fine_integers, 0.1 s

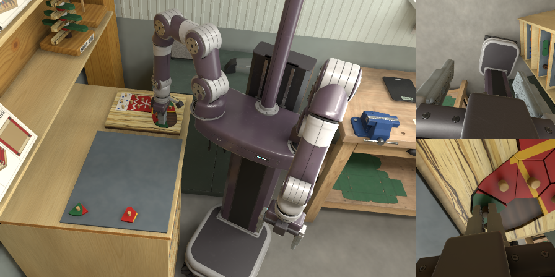R -17 -439 42, 0 -1 -100, -98 -22 0, 11. L 394 207 236, 0 0 -100, 0 -100 0, 94. Base. Camera 950 193 1127, -64 -27 -72, -45 89 7
-1677,-43928,4204,24483,-19563,73,1055,39364,20690,23561,-31409,1,19,9400,0,0,0

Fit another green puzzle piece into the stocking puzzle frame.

-1527,-44028,4036,24483,-19563,72,0,39356,20699,23552,-31417,1,18,9400,-3,2,-3
